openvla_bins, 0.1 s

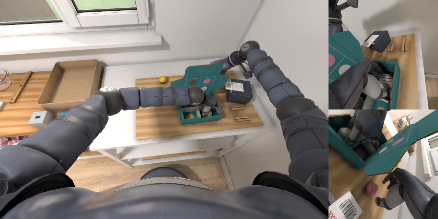R 283 -179 741, 10 22 97, -98 17 6, 28, tips 15 17 124, 15 77 126, 6 43 74, -10 41 66, -21 39 60. L 231 15 676, 14 63 76, -72 59 -35, 26, tips 15 -17 124, 15 -72 126, 6 -44 68, -10 -41 61, -22 -40 55. Base. Camera 639, 0 -51 -86

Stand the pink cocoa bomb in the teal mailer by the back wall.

128 131 134 128 128 128 96 128 122 128 128 135 128 128 128 128 128 128 128 128 128 128 128 128 128 128 128 128 30 128 128 128 128 128 128 128 128 128 128 128 128 128 128 128 128 128 128
